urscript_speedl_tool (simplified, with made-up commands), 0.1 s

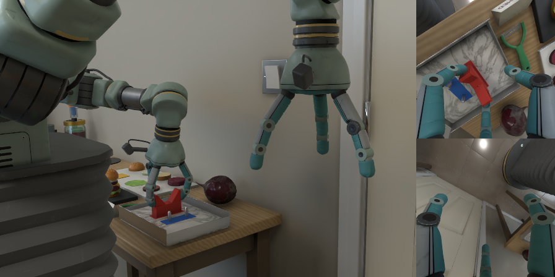R 143 135 603, 0 100 0, -61 0 79, 142, tips 0 -82 147, 71 41 147, -71 41 147. L -124 318 1059, -14 97 20, -58 -24 78, 77, tips 0 47 147, 41 -23 147, -41 -23 147. Base. Camera 386, -1 17 99, 100 3 0

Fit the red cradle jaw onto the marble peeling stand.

right: speedl(in_tool([0.000, 0.000, 0.000, 0.00, 0.00, 0.00]), a=5)
right: rq_move(0)
right: set_thumb([0.000, 0.000, 0.000])
right: set_index([0.000, 0.000, 0.000])
right: set_middle([0.000, 0.000, 0.000])
left: speedl(in_tool([-0.002, 0.006, -0.004, 0.03, 0.03, 0.05]), a=5)
left: rq_move(130)
left: set_thumb([0.000, 0.000, 0.000])
left: set_index([0.015, -0.013, 0.010])
left: set_middle([-0.016, -0.013, 0.005])
set_base([0.000, 0.000, 0.00])
